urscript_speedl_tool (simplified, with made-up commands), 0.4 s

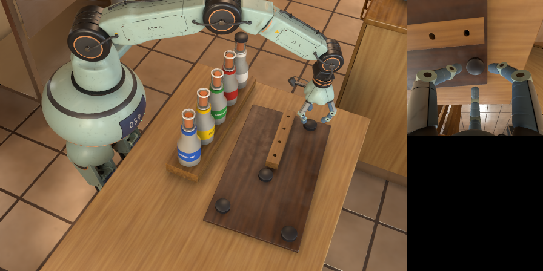R 374 1080 1015, 1 100 0, 83 -1 56, 57, tips 0 -36 146, 31 18 146, -32 18 146. Base. Camera 1145, 1 76 65, 100 -1 0

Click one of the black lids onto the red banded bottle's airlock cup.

speedl(in_tool([-0.001, 0.004, 0.069, 0.00, 0.00, 0.00]), a=5)
rq_move(152)
set_thumb([0.000, 0.000, 0.000])
set_index([0.000, 0.000, 0.000])
set_middle([0.000, 0.000, 0.000])
set_base([0.000, 0.000, 0.000])
